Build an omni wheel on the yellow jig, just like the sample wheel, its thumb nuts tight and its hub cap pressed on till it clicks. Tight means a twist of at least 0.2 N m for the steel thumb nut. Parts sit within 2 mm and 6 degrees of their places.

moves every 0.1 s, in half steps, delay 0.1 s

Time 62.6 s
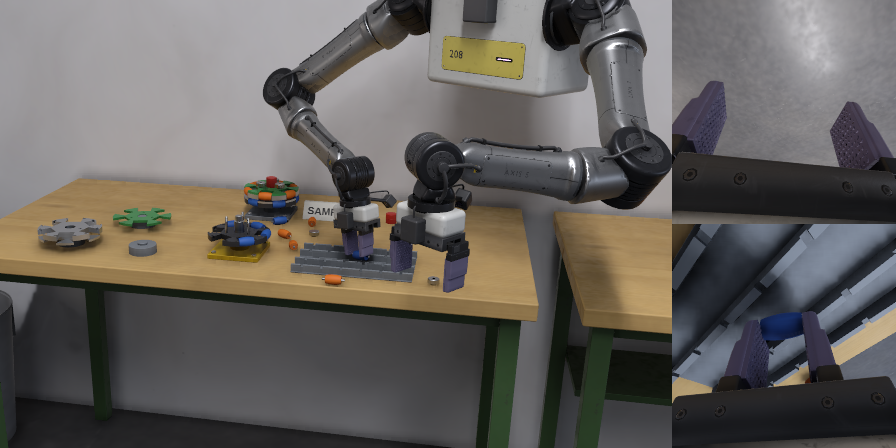C517 R517649673510599490572486432033e474570742 L534609531500600500566500425094e613569550

R429420509502498503500
R406430511505498504500
R388446511505498504500
R380464510505498504500
R377482513504498505500
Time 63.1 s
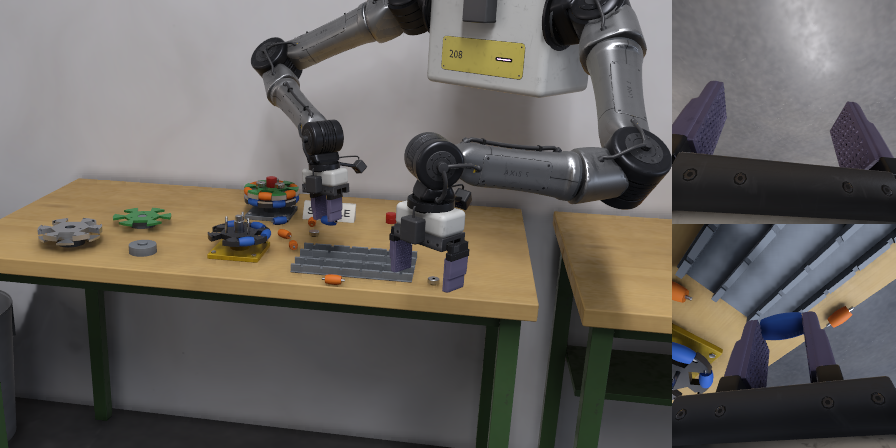C517 R496630675508599493574490433033e467552749 L534609531500600500566500425094e613569550

R376496511504498505500
R376510511505498506500
R377520513505498506500
R381530512504498505500
R388536511504498505500
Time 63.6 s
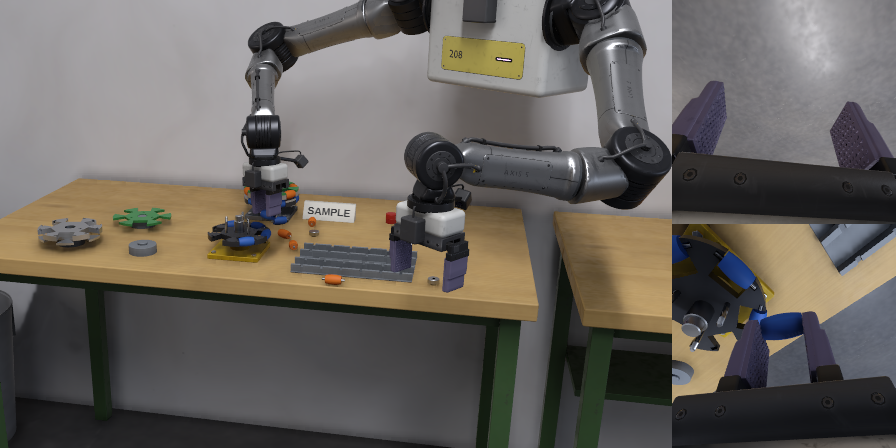C517 R462630678504600497575495434033e465545752 L534609531500600500566500425094e613569550

R409538509502498506500e491508472
R432536506
R451530504502500503500
R468522504
R484512502
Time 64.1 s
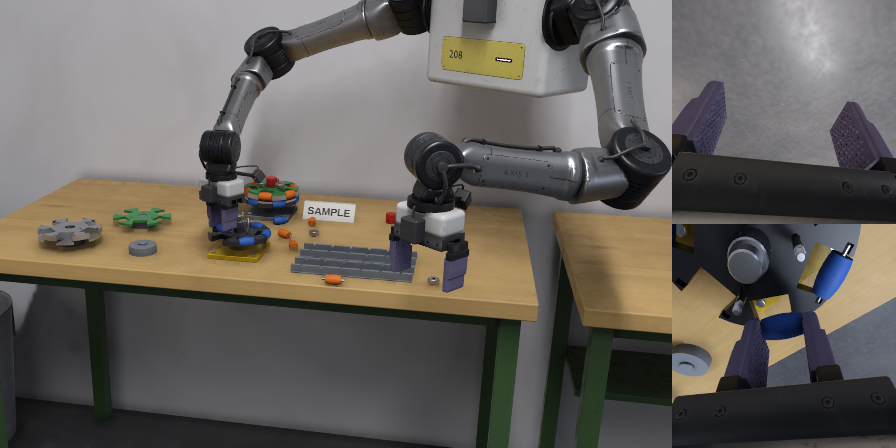C517 R439639681501600499576499435033e463548745 L534609531500600500566500425094e613569550

hold
hold
hold
R500508500
R502516499
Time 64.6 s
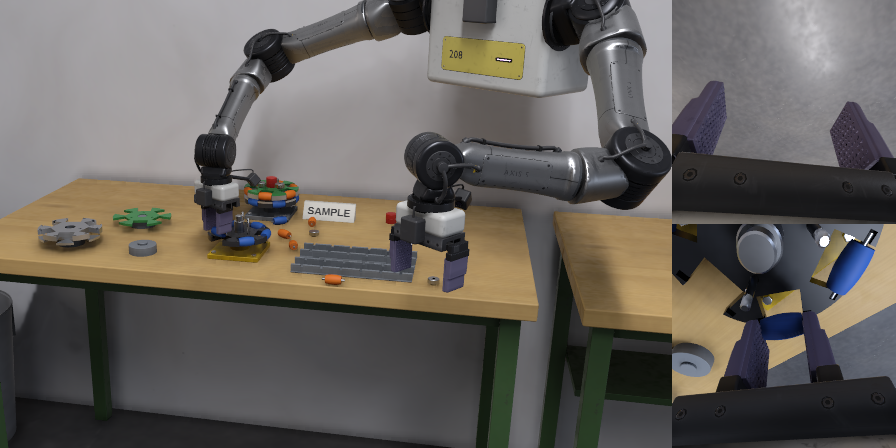C517 R437641681500600500576500435033e463549744 L534609531500600500566500425094e613569550

R502516499
R499512498
R499508498
R500504500500502500510
R500504500500502500507
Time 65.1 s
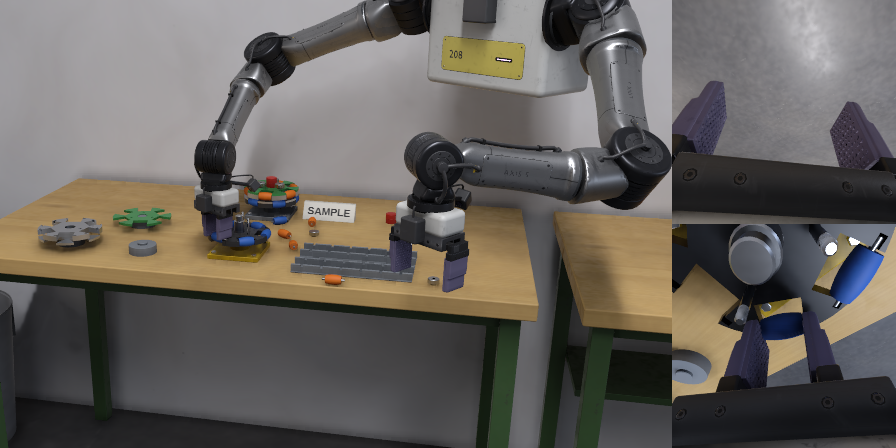C517 R437644681500600500576499435033e463551742 L534609531500600500566500425094e613569550

hold
hold
R502500499
hold
hold
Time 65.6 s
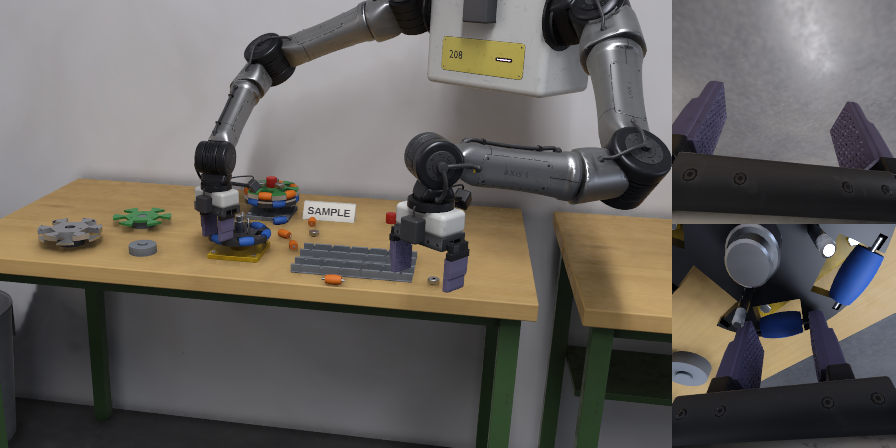C517 R437644681501600500576499434043e463551742 L534609531500600500566500425094e613569550

hold
hold
hold
R501480502
R503458508500498500500
R508446521503490498503
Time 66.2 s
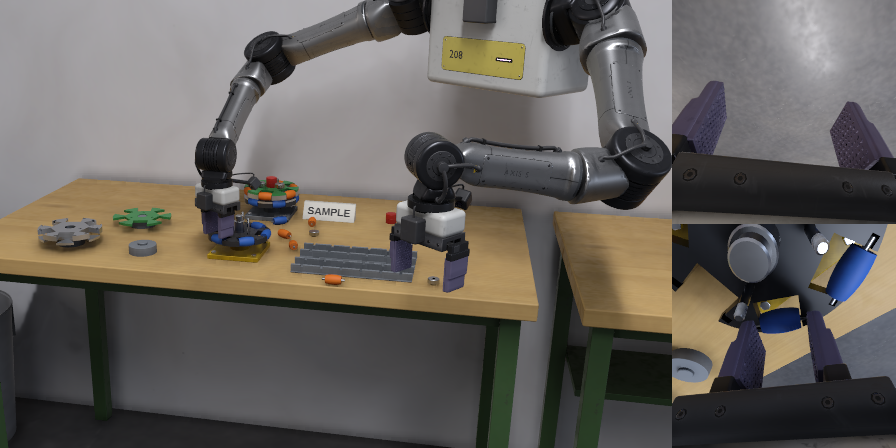C517 R437641681500600500576499435040e463550743 L534609531500600500566500425094e613569550

R518446537506480495500
R532452559510468493500
R543462580512456493500
R552480599517448492500
R557494610520444493500
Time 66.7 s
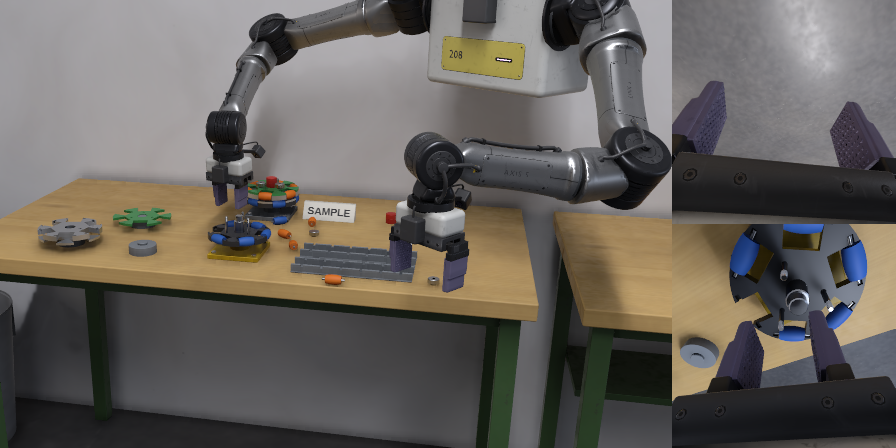C517 R445629696504600509591500459043e465540756 L534609531500600500566500425094e613569550

R558508614521442494500
R557518615520442497500
R555530614520442500500
R552536609520442500500
R546540598520446503500
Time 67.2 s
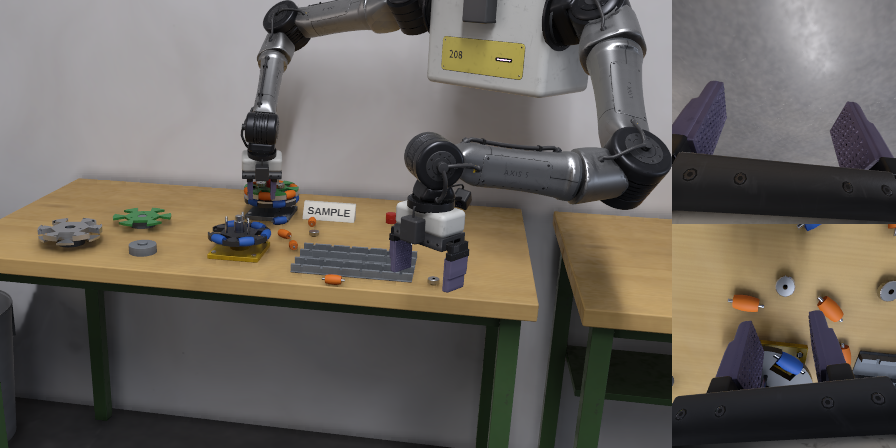C517 R460633727496596528599500514043e473533772 L534609531500600500566500425094e613569550

R541542584516452505500
R532538563511462504500e508504507
R522528546508474504500e501500502
R508514524505486504500e500502500
R503506508
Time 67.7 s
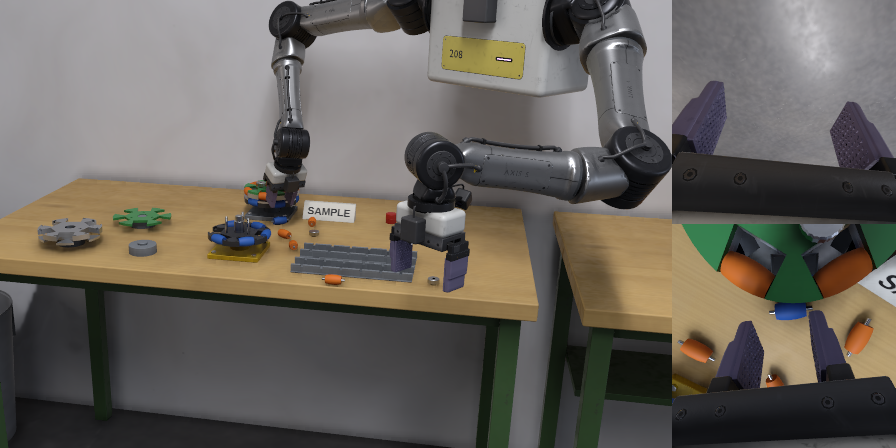C517 R469643746481592535588500548043e477533776 L534609531500600500566500425094e613568550

hold
hold
R500520500500504500500
R501542502500508500500
R503548500500510500500
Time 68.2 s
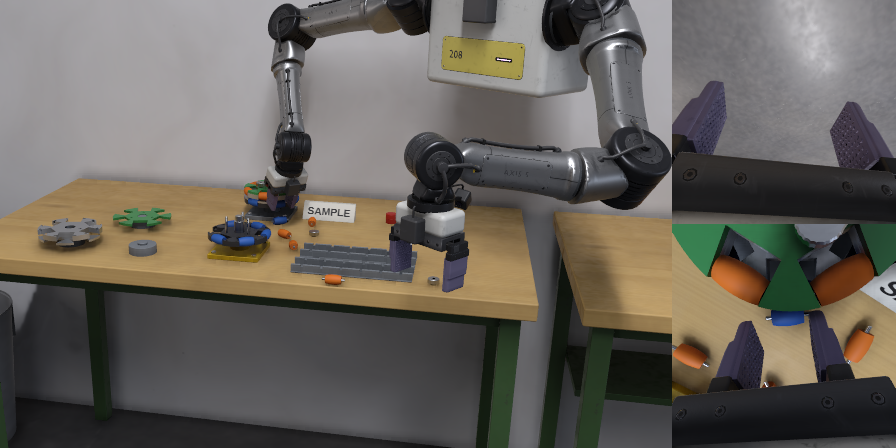C517 R469646746481591536588500547043e476534775 L534609531500600500566500425094e613569550

R503540500500508500500
R500530500
R500524500500502500500
hold
R500504500
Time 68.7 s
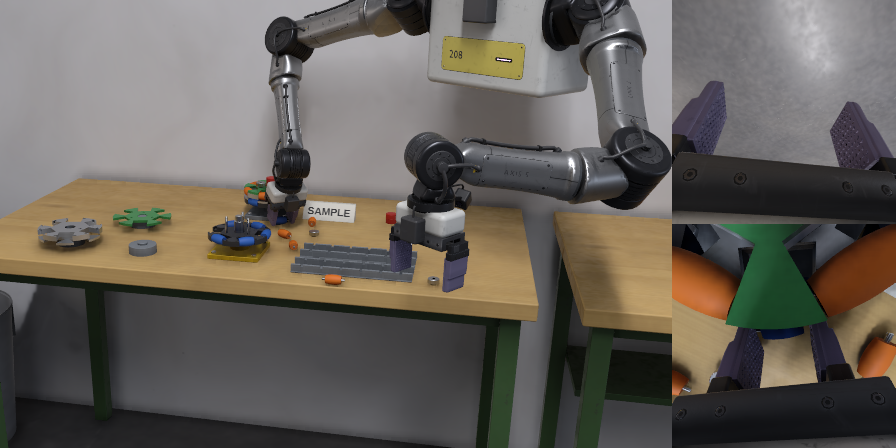C517 R470655746483591537590500543043e474542770 L534609531500600500566500425094e613569550

hold
R500500500500500500479
hold
hold
hold
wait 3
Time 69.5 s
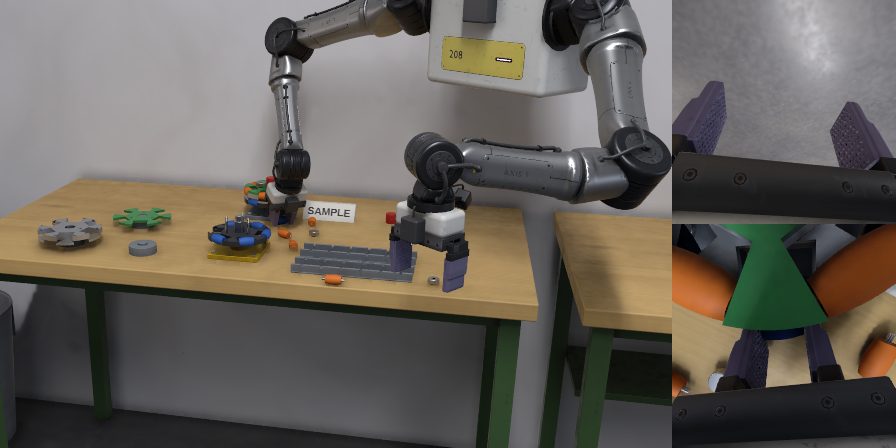C517 R470655746483591537590500543033e474542770 L534609531500600500566500425094e613569550

hold
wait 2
R499480498
R496460495
R489444488496492498500
R483434478495484496500
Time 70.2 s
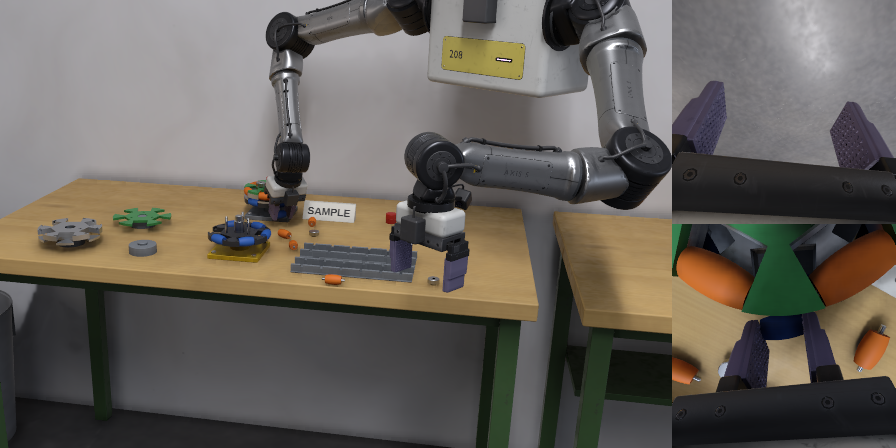C517 R469650746482592536590500544033e475539772 L534609531500600500566500425094e613569550

R472424463491474494500
R463418450488466491500
R452422436487462490500
R443432425486462488500
R439446416486460488500
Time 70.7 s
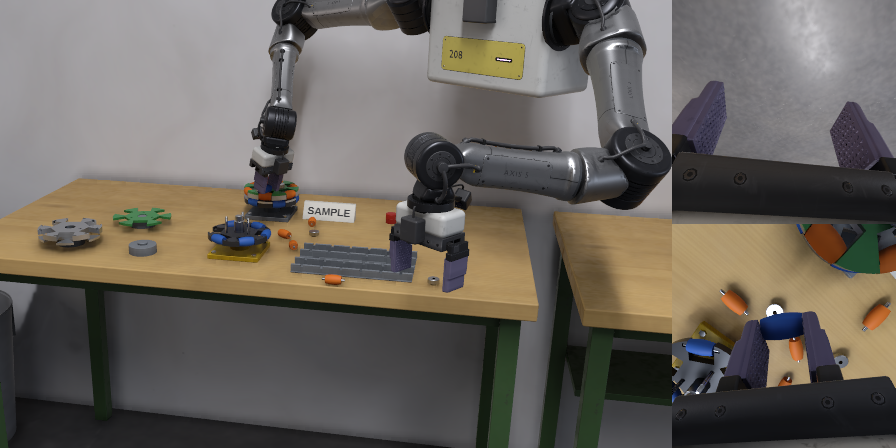C517 R460629732481596521574500568033e478527779 L534609531500600500566500425094e613569550

R435464411488460487500
R432490406489460486500
R432514406491460484500e454532432
R440540417492460486500e455534426
R448558431492462486500
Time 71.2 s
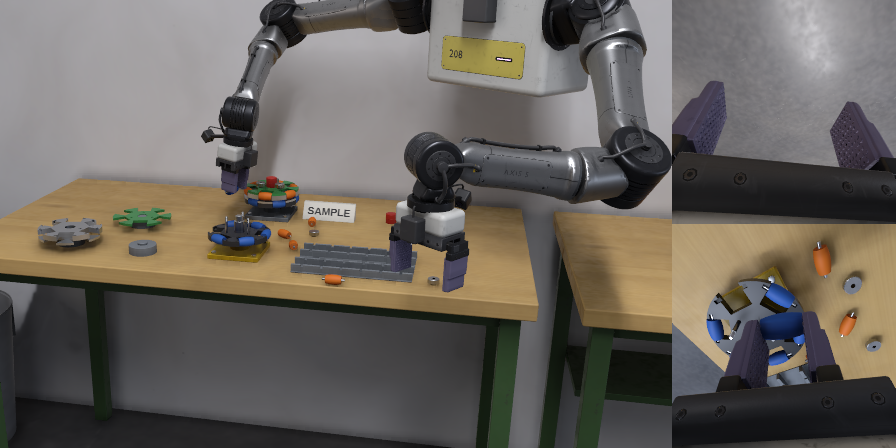C517 R442625708490599505543499590033e471530770 L534608531500600500566500425094e613568550

R466562451496468488500
R478554467497476492500
R486544481498482494500
R492532489498488494500
R495518494
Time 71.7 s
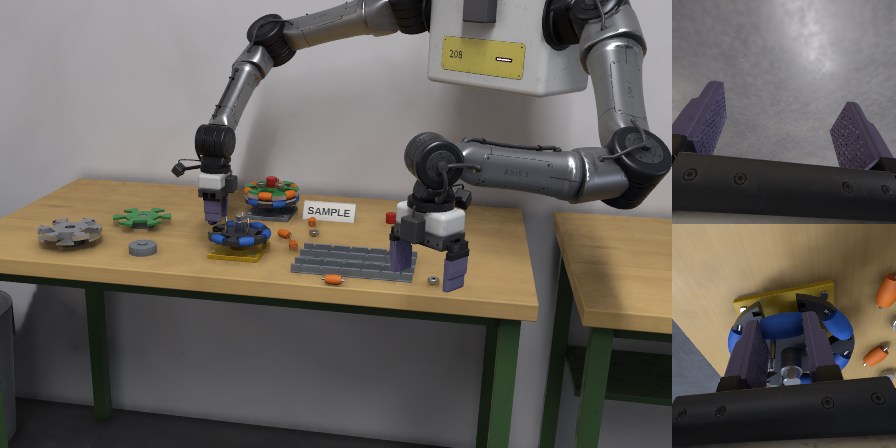C517 R434639697500600500520500598033e464541753 L534609531500600500566500425094e613569550

R499506498500498500500
hold
hold
R500508500
R500518500
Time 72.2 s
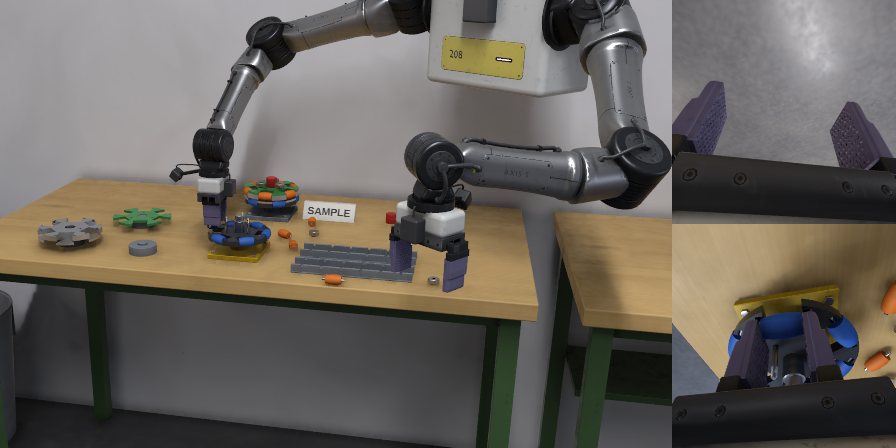C517 R434641696500600500519500598033e464542752 L534609531500600500566500425094e613569550

R502518499
R500512500
R498506501
R498504501500500500510
R500504503500500500507
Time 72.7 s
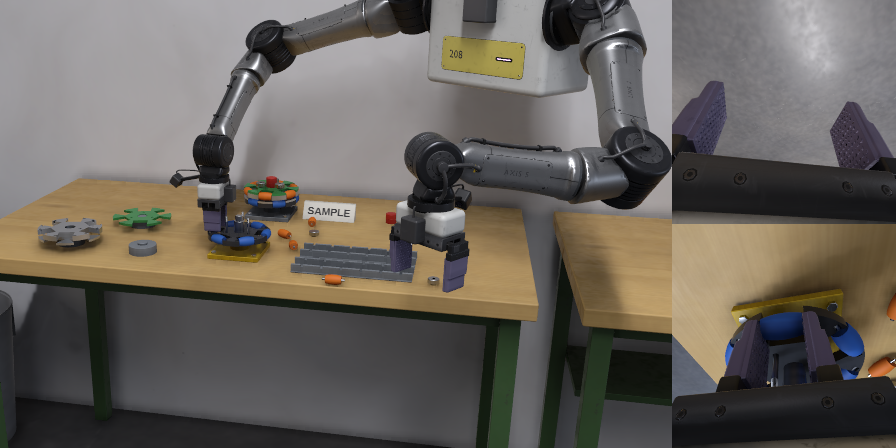C517 R434644696500600500519500598033e464544750 L534609531500600500566500425094e613569550

hold
hold
hold
hold
hold
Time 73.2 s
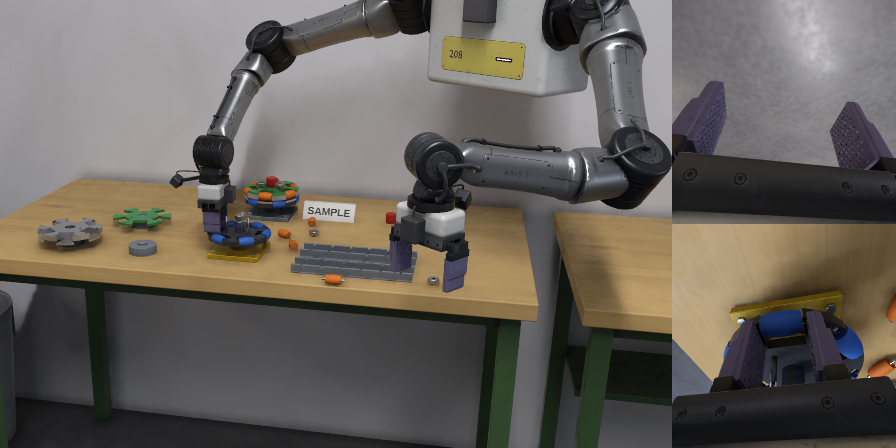C517 R434645696500600500519500598040e464544750 L534609531500600500566500425094e613569550

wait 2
R496482501500500500540
R488464507501500502540
R462454523503496510540
R437456540503492520540
R414466555504492529540
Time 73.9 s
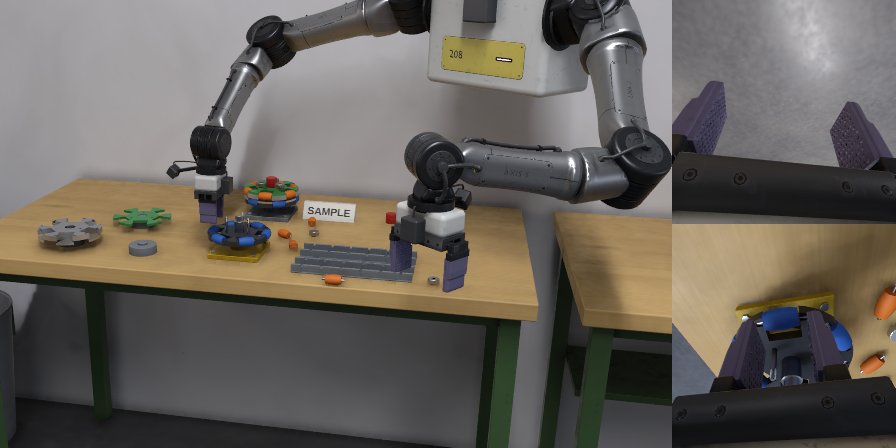C517 R430638699497600501517500598040e464541753 L534609531500600500566500425094e613569550

R398476561505490534540
R395484564504490535536
R395488564502490533500e501494504
R401490562504490532500e499498498
R411490555503490530500e500502497
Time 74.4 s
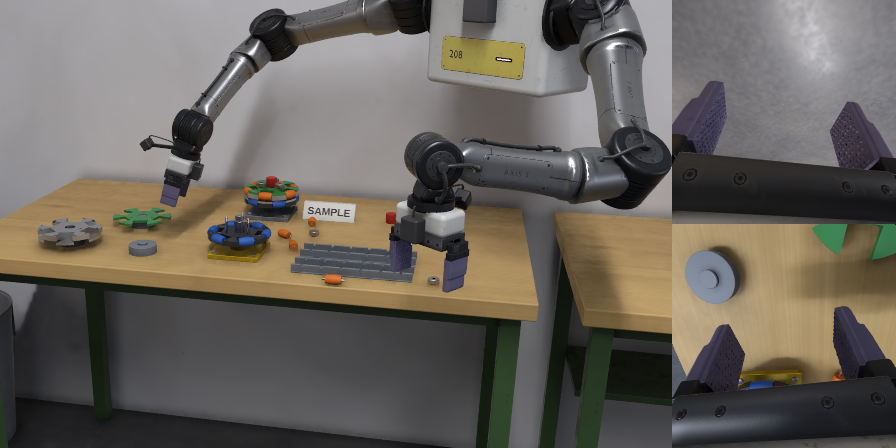C517 R403632715468595503508500600085e465537758 L534609531500600500566500425094e613569550

R431490542501492524500
R450490530500494517500
R474496515500498510500
R492500506
hold
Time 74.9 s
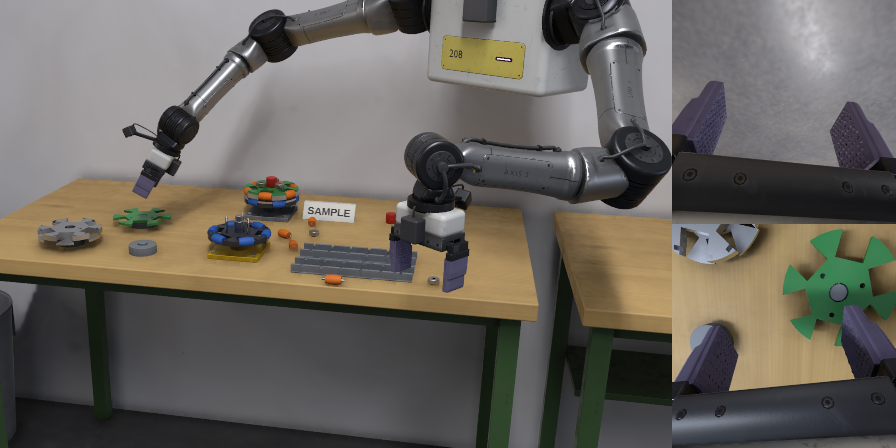C517 R387629725450587501502500600094e465538757 L534609531500600500566500425094e613568550

R500500500
B501499500
B505493504
B513483510
B523471517
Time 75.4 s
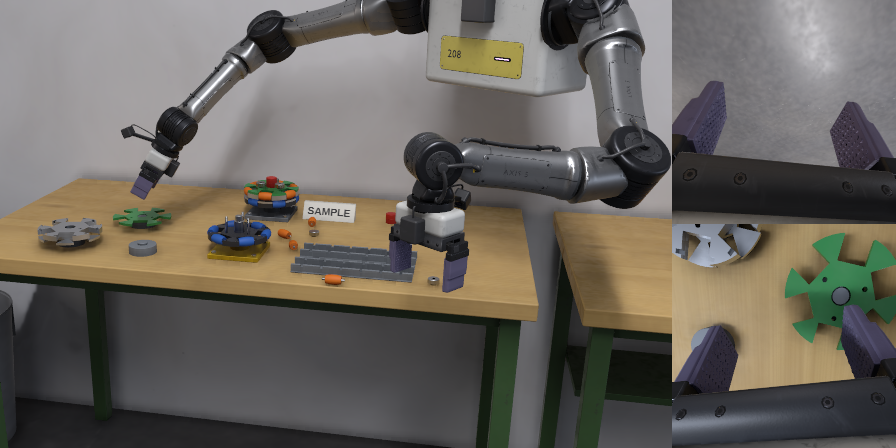C517 R385630724450587501502500600094e463538757 L534609531500600500566500425094e613568551

B530461522
B533456525
B532454526
B528457524
B523464520
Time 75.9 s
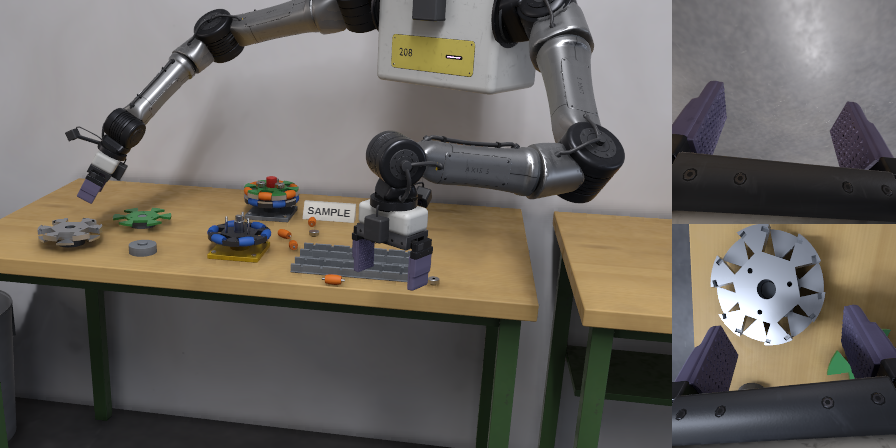C517 R353629711450587496493500600094e432538751 L519608532500600500573500431094e598568558

B516475514
B508488507
hold
hold
hold
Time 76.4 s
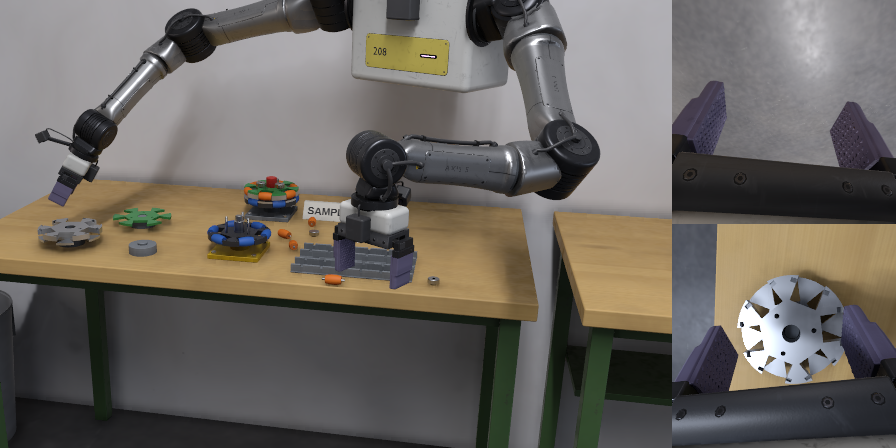C517 R342629706450587495489500599094e416538747 L514609533500600500575500434094e590568562

hold
hold
hold
R502522499
R502544499
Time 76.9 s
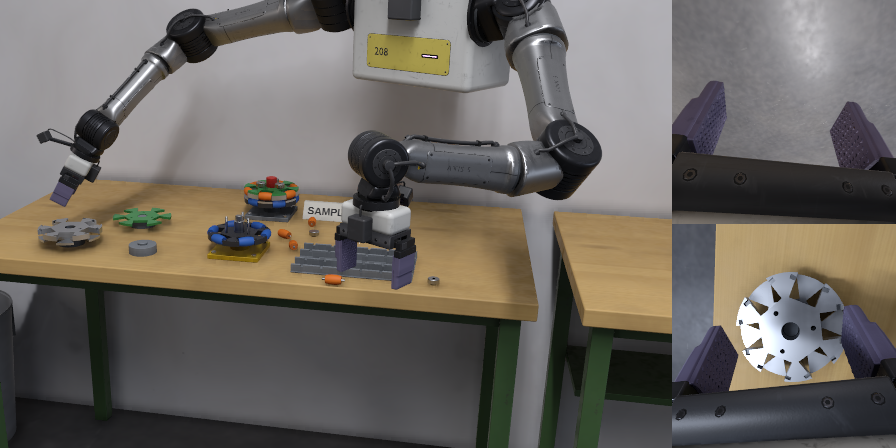C517 R342630706450587495490500599094e416538747 L514609533500600500575500434094e590568562

R503558498
R503560500
R501552502
R501540502
R500530500
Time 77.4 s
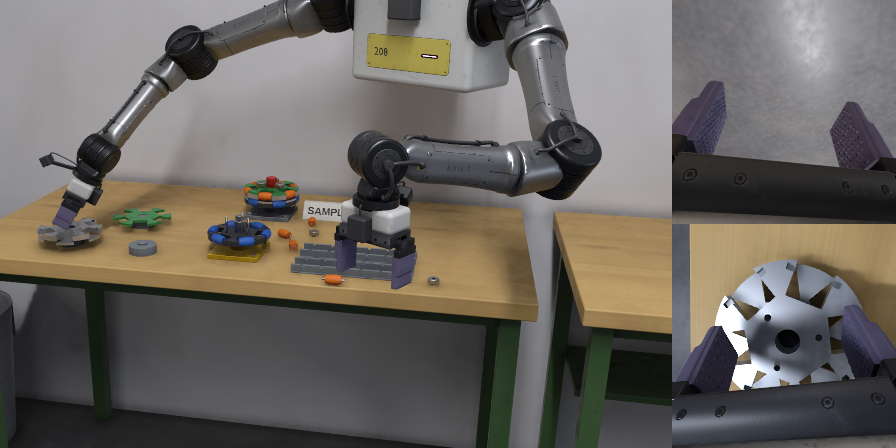C517 R343645706450587495489500599094e417547739 L514609533500600500575500434094e590568562

R502522499
R500512500
hold
R500500500
R502500499500500500466
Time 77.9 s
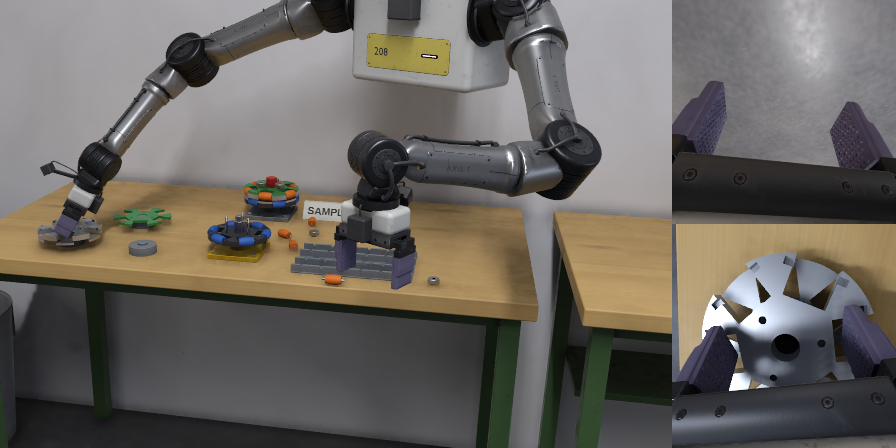C517 R343649706450587495489500599094e417551736 L514609533500600500575500434094e590568562

hold
hold
hold
hold
hold
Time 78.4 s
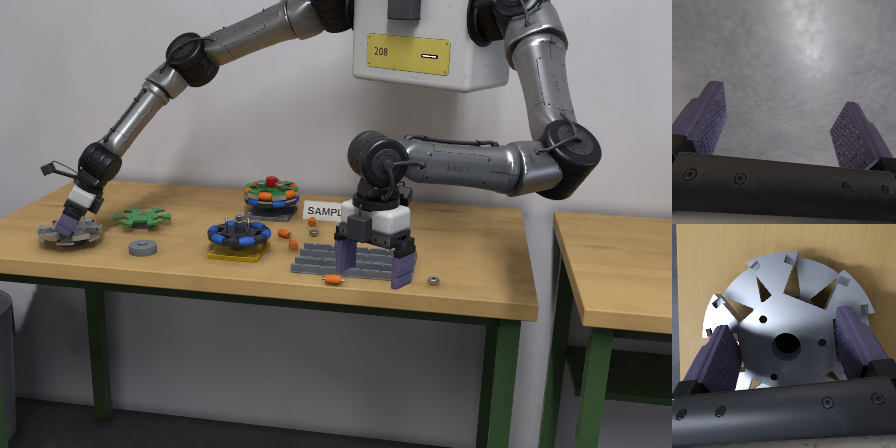C517 R343649706450587495490500599080e417551736 L514609533500600500575500434094e590568562

hold
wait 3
R502480499
R508462494
R530448480
R555444464500502500500
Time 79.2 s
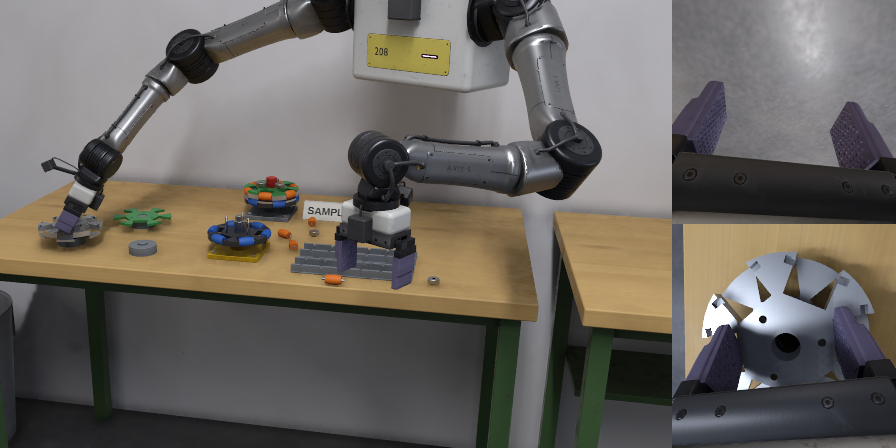C517 R344645705450587495489500599080e417548739 L514609533500600500575500434094e590568562

R576450448
R588458437500504500500
R586466438
R578468444497502500500
R563474458497502500500
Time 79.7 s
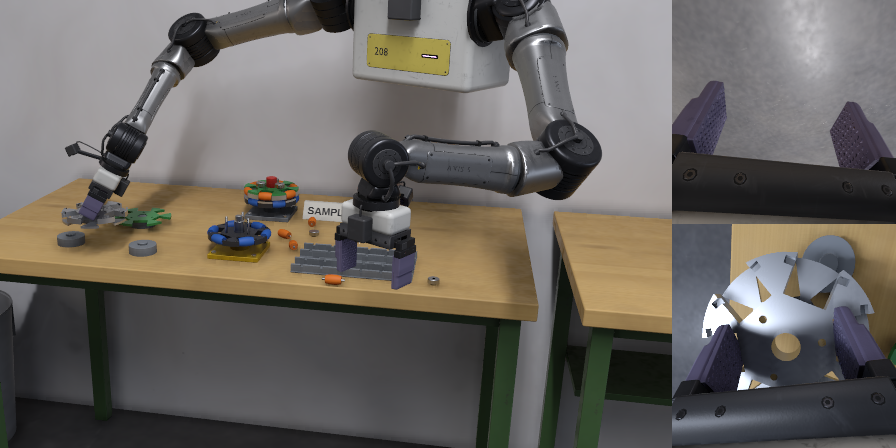C517 R364633691450587497492499600080e417540748 L514609533500600500575500434094e590568562

R544480469500502500500
R522488483e496494495
hold
hold
hold
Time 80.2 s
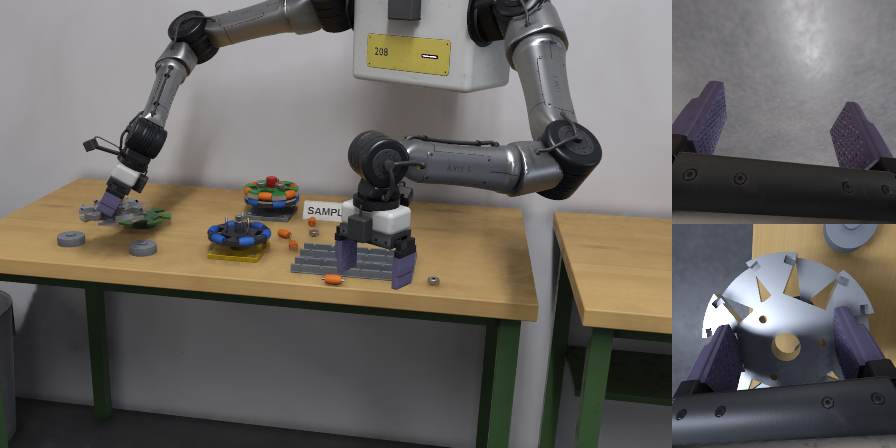C517 R375629684450586497493500600080e417539748 L514609533500600500575500434094e590568562

B499501499
B495508492
B489519480
B482532466
B475541455
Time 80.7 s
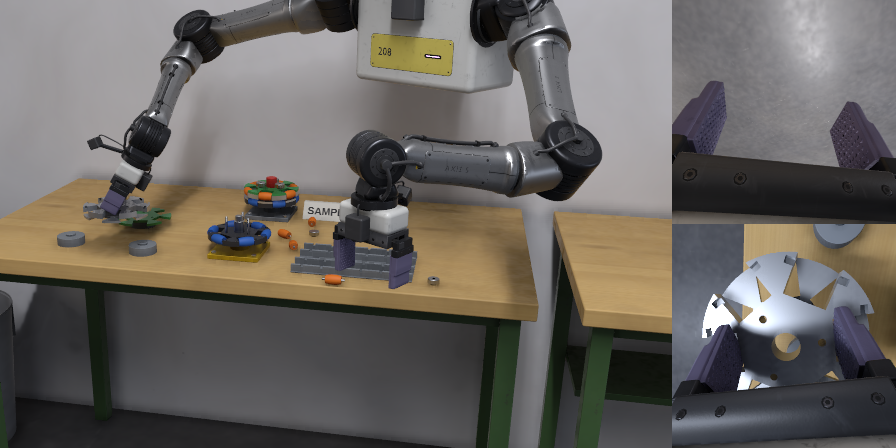C517 R378629689450586498496500600080e423539751 L513608533500600500573500432094e591568560

B469545449
B467545449
B468541452
B472533460
B480522472
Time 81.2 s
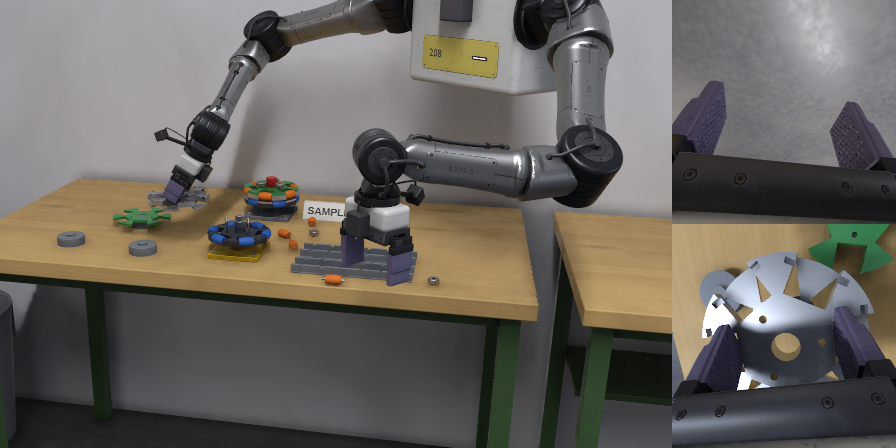C517 R411629716451587507514500599080e465539769 L515609538500600500560500420094e595568550

B490510486
hold
hold
hold
R503498500
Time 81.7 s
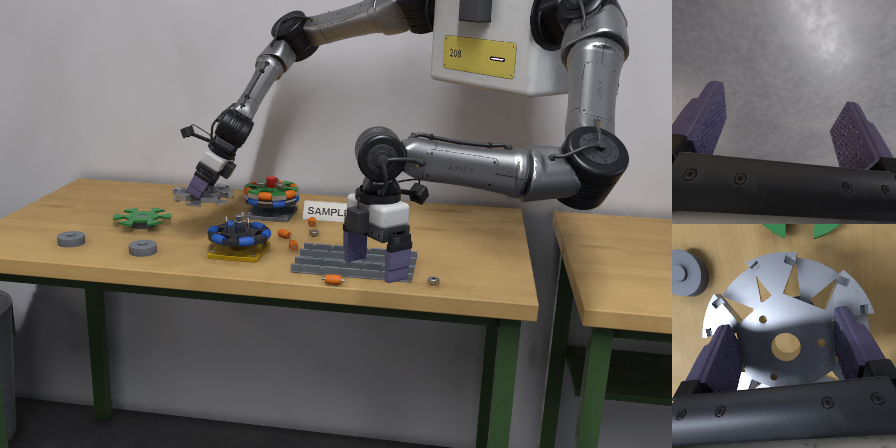C517 R420629723451586510519500598080e478539774 L515609540500600500555500417094e596568549

hold
hold
R510492487
R526488471
R542486449
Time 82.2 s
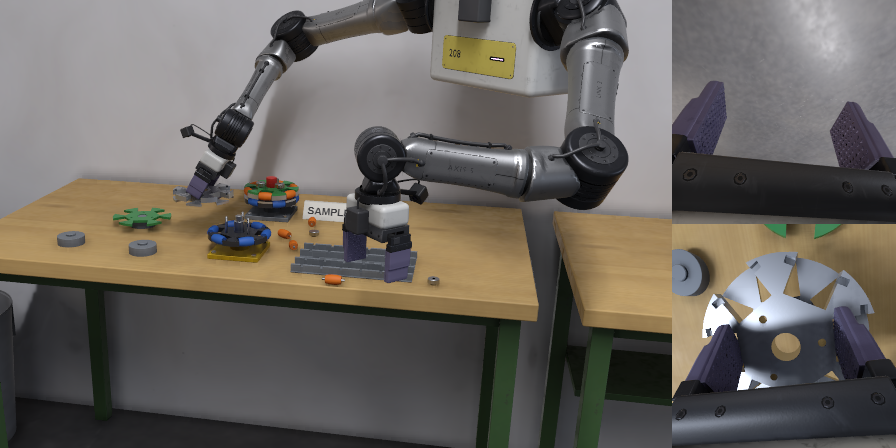C517 R421629723451587510519500598080e478539774 L515609540500600500555500417094e596568549

R554486435
R562492423
R567500420
R560506427
R547508442
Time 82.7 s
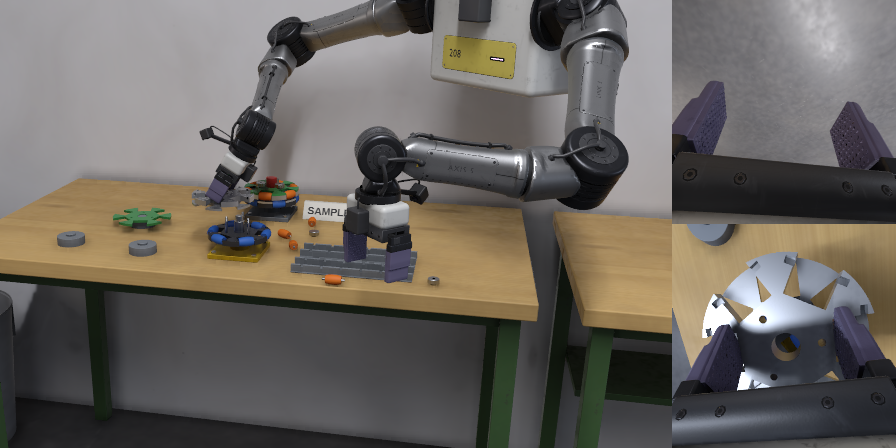C517 R436627705451586510520500598080e475544768 L515609540500600500555500417094e596568549

R533508460
R524508472
R514504485
hold
hold
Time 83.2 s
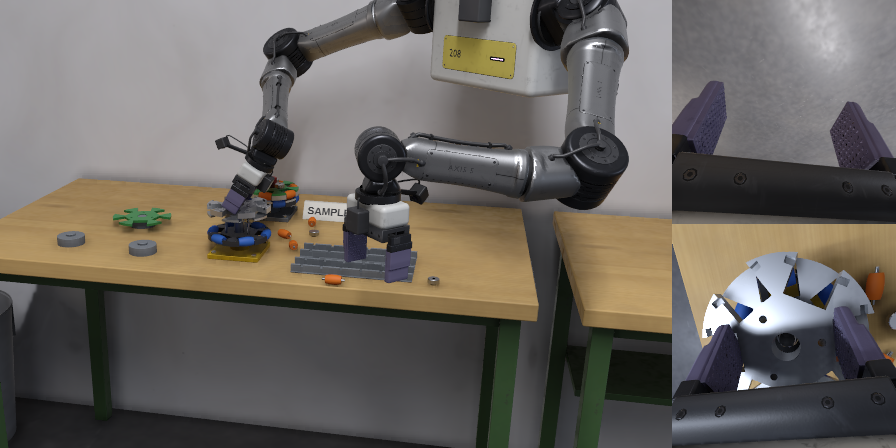C517 R445629694451587510520500598080e474549761 L515609540500600500555500417094e596568549

hold
hold
hold
R497496500
hold
R497498500
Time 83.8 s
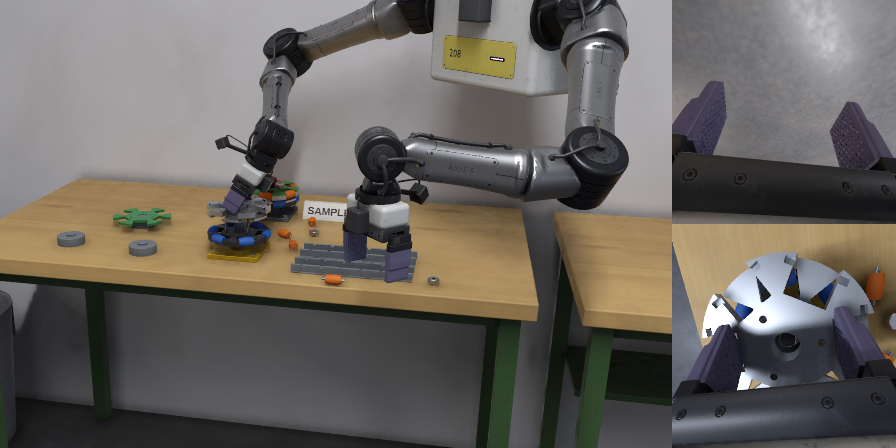C517 R445629694451587510519500598080e474549761 L515609540500600500555500417094e596568549

hold
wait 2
R500498500
R502500499
R502504499
R500508500e496498495
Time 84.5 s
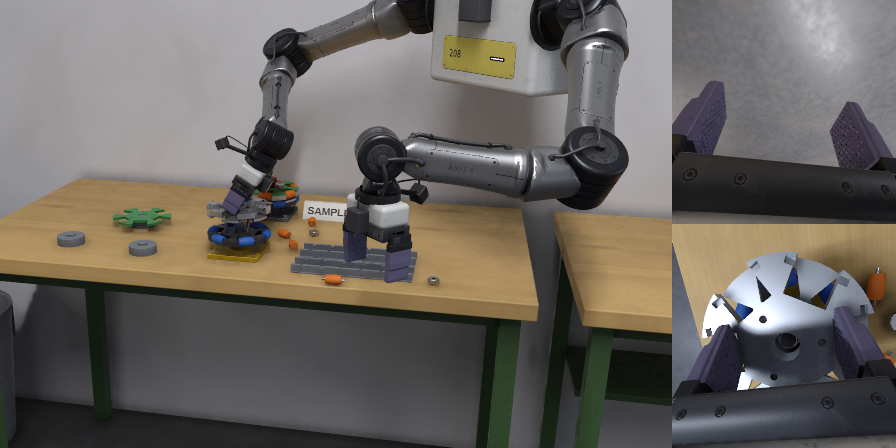C517 R445630694451587510519500598080e474549761 L515609540500600500555500417094e596568549

R500508500
R500506500498500501500
R500508500
R500510500
R500508500
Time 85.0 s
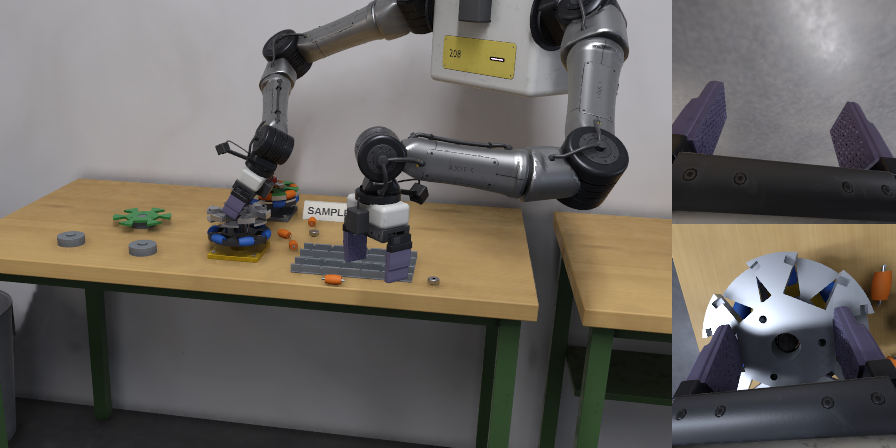C517 R445633694450586509519501598080e473550760 L515609540500600500555500417094e596569548

R500508500
R500506500
hold
hold
hold
R500512500500498500500
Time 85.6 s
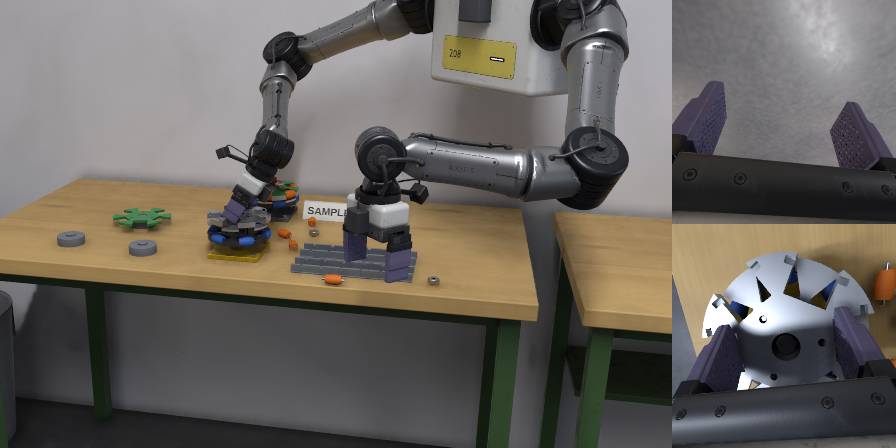C517 R445635694450586509519501598080e474551759 L515609540500600500555500417094e596569548

R500524500
R500526500
R500520500501500502510
R500510500501500502508
hold
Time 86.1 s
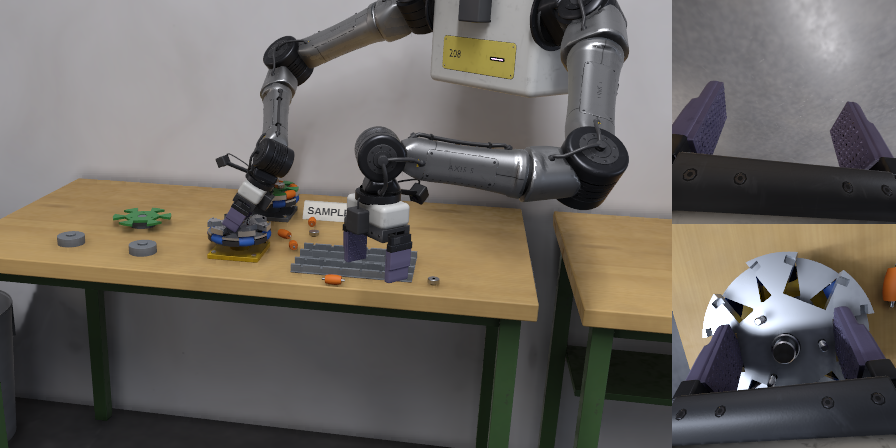C517 R445640694450586509518500598080e474554757 L515609540500600500555500417094e596569548

R500500500
hold
hold
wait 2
R503480500
R512462503
